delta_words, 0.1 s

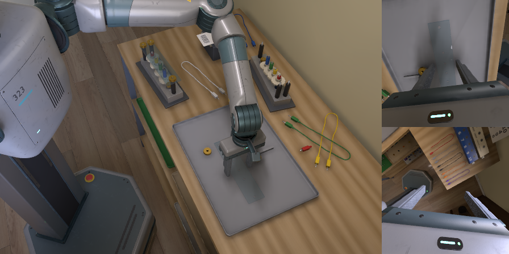R -312 562 38, 0 100 0, -26 0 -97, 128. L 133 993 569, 0 100 0, -92 0 -40, 68. Base. Camera 1789, -2 80 59, 100 2 0

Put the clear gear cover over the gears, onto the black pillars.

R right 0 tipaway 0 L down 1 close 40 B500500500
